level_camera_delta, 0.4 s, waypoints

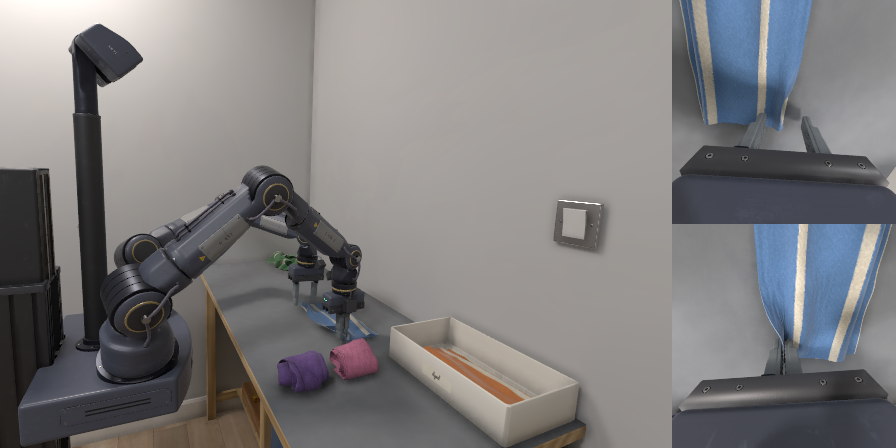R 35 455 1019, 0 100 0, 86 0 50, 4. L -89 442 1239, -4 100 -2, -88 -5 -47, 50. Base. Camera 1231, 1 14 99, 100 -4 0

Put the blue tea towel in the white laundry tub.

R500503499500500500502 L505505503506500488495
